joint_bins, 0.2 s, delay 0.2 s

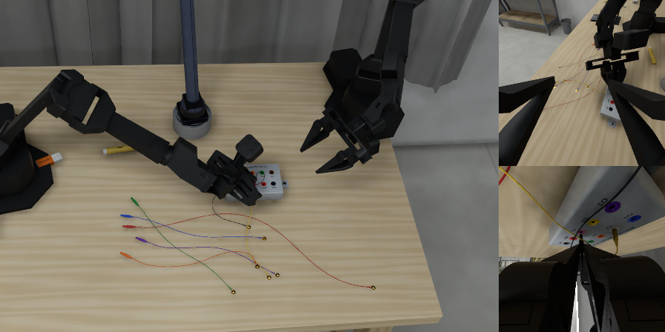R joints 59 35 84 59 46 -91, 245 85 63, -31 69 -66, -92 -40 2, 4. L joints 28 -15 126 67 46 84, 327 179 217, 18 -84 -52, -98 -15 -9, 66. Camera 1126 -338 1402, -55 25 -80, 30 95 9

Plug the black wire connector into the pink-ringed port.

128 128 128 128 128 128 0 128 128 128 128 128 128 255
